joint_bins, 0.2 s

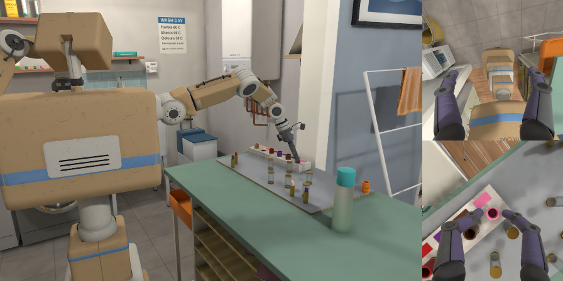R joints 13 110 -61 64 -54 13 -86, 52 -843 61, -22 -36 -91, -86 51 0, 34, tips 0 -25 146, 0 25 147. L joints 144 -12 -128 64 -74 67 -113, 404 70 284, 0 0 -100, 0 -100 0, 126, tips 0 75 146, 0 -74 147. Torso joints 480. Base. Camera -961 -63 501, 90 -34 -27, -36 -93 -2

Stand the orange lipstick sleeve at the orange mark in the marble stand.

94 138 126 138 158 145 153 68 128 128 128 128 128 128 128 128 127 128 128 129 128 255 128 128 128 128 128 128 128 128 128 128
